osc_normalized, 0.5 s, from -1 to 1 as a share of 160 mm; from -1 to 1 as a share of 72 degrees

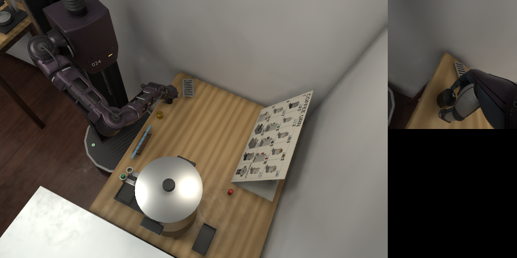R 257 204 31, 0 0 -100, -14 99 0, 31, tips 13 8 104, 13 66 105, 5 37 62, -8 34 55, -18 33 50. Base. Camera 861 -264 1152, -31 35 -88, 68 73 5

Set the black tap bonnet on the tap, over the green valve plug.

[-0.002, 0.001, -0.022, 0.000, 0.000, 0.000, 0.52, 0.000, 0.042, 0.000, 0.000, -0.041, 0.000, 0.000, 0.000, 0.000, 0.000, 0.000, 0.000, 0.000, 0.000, 0.000, 0.000, 0.000, 0.000]
